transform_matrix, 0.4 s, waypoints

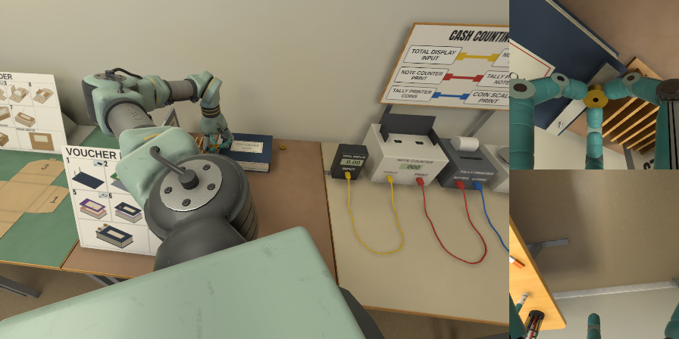R 245 -707 199, 0 0 -100, 90 44 0, 142, tips 0 -101 134, 88 51 134, -88 50 134. L 114 722 73, -1 0 -100, -72 -69 1, 20, tips 0 20 132, 15 -8 132, -16 -8 131. Base. Head 72 47. Camera 47 76 642, 21 64 -74, 95 -32 0
right matrix: -0.442 0.897 -0.002 0.245 0.897 0.442 -0.002 -0.707 -0.001 -0.003 -1.000 0.199; gripper: 0.142; thumb: 0.000 -0.101 0.134; index: 0.088 0.051 0.134; middle: -0.088 0.050 0.134
left matrix: 0.689 -0.725 -0.006 0.114 -0.725 -0.689 -0.004 0.722 -0.001 0.008 -1.000 0.073; gripper: 0.020; thumb: 0.000 0.020 0.132; index: 0.015 -0.008 0.132; middle: -0.016 -0.008 0.131
base: 0.000 0.000 0.000
head: 1.248 0.826

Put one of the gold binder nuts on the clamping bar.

right matrix: -0.442 0.897 -0.002 0.244 0.897 0.442 -0.001 -0.707 0.000 -0.002 -1.000 0.199; index: 0.087 0.050 0.135; middle: -0.089 0.050 0.134
left matrix: 0.692 -0.722 -0.004 0.114 -0.722 -0.692 -0.002 0.722 -0.001 0.004 -1.000 0.067; gripper: 0.004; thumb: 0.000 0.017 0.130; index: 0.011 -0.006 0.129; middle: -0.012 -0.006 0.129
base: 0.000 0.000 -0.001
head: 1.245 0.825
